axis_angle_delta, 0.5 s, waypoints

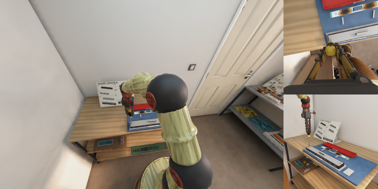R 557 66 228, -1 -1 -100, -40 -92 1, 30. Camera 55 161 900, 68 -28 -67, -38 -93 0

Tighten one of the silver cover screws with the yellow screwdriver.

position: -0.1 0.0 -0.8; rotation: -0.01 0.00 -1.00 6.6; gripper: 0.0
